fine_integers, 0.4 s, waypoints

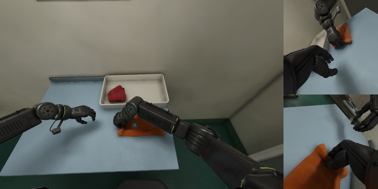R 422 112 15, 0 -9 -100, -6 99 -9, 8, tips 12 24 105, 18 46 106, 3 44 107, -10 43 103, -24 42 92. L 418 270 92, 4 -8 -100, -48 87 -9, 26, tips 13 -20 104, 17 -59 105, 4 -59 105, -10 -59 102, -23 -61 91. Base. Head 0 52. Camera 128 2 673, 62 0 -78, 0 -100 0
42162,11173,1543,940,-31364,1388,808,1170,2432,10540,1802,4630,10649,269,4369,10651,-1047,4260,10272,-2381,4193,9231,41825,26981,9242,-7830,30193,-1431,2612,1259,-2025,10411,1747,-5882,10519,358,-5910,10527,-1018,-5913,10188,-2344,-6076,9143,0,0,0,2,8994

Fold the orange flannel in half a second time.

42221,10629,2642,940,-31360,1270,0,1381,3991,10115,1726,3682,10367,335,3714,10348,-1039,3817,10254,-2351,3964,9213,41856,26989,9223,-7831,30195,-1425,2643,1250,-2024,10406,1744,-5878,10521,360,-5916,10524,-1016,-5919,10184,-2337,-6082,9140,2,0,-1,-25,8990
